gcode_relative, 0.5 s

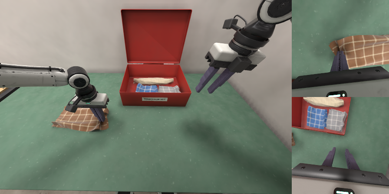R 456 -233 1012, 14 11 -98, 0 -99 -11, 40. L 442 231 819, 0 0 -100, 4 100 0, 2. Base. Head 0 46. Camera 150 0 1281, 70 0 -72, 0 -100 0

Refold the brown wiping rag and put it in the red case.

T2 G91 G1 X-1.0 Y-6.0 Z-0.3 A0.0 B0.2 C0.1 S22.5
